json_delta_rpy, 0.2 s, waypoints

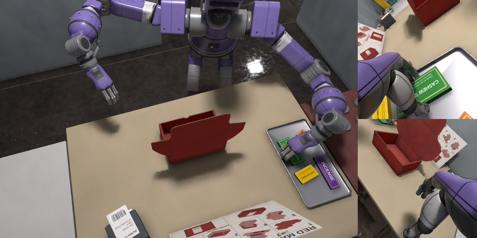R 412 -430 973, 0 0 -100, 69 72 0, 75, tips 15 2 124, 21 91 125, 4 91 125, -13 93 122. L 542 344 818, 0 0 -100, -44 90 0, 53, tips 15 -10 124, 21 -79 125, 4 -79 125, -13 -78 121. Base. Camera 1065 -63 1889, -51 -6 -86, -9 100 -2

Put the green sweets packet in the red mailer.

{"right": {"position": {"x": 0.0, "y": -0.1, "z": -0.5}, "thumb": {"thumb_x": 0.3, "thumb_y": 0.3, "thumb_z": -0.4}, "index": {"index_x": 0.0, "index_y": -0.1, "index_z": 0.0}, "middle": {"middle_x": 0.0, "middle_y": -0.5, "middle_z": -0.2}, "ring": {"ring_x": 0.0, "ring_y": -0.8, "ring_z": -0.1}}, "left": {"position": {"x": 0.0, "y": 0.0, "z": 16.0}, "rotation": {"roll": -0.1, "pitch": 0.0, "yaw": 0.0}, "grip": 0.41, "thumb": {"thumb_x": 0.6, "thumb_y": -18.9, "thumb_z": -2.4}, "index": {"index_x": 0.0, "index_y": 9.6, "index_z": -1.0}, "middle": {"middle_x": 0.2, "middle_y": 5.4, "middle_z": -0.9}, "ring": {"ring_x": 0.4, "ring_y": 2.5, "ring_z": 0.1}}, "base": {"forward": -0.2, "left": 0.1, "turn_left": 0.0}}
